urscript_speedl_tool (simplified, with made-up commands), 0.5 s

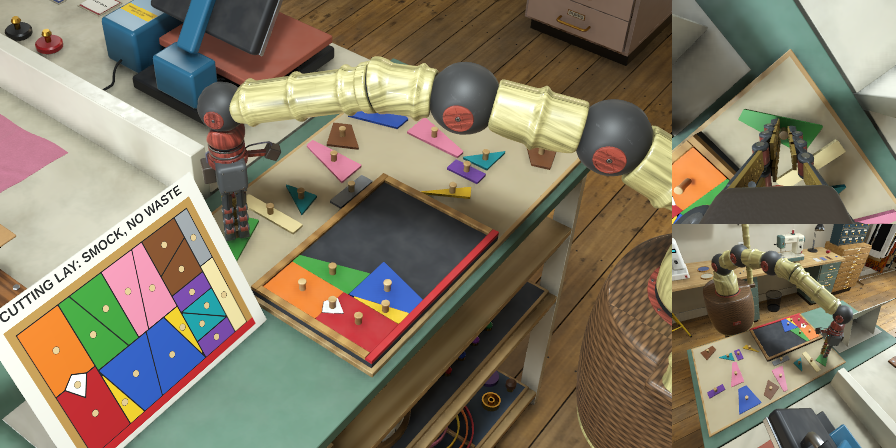R -194 1311 1357, 1 100 0, -26 0 96, 12. Base. Camera 1354, 0 69 72, 100 1 0

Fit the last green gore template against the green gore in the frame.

speedl(in_tool([-0.020, -0.013, -0.078, 0.00, 0.01, -0.09]), a=5)
rq_move(255)
set_base([0.000, 0.000, 0.000])
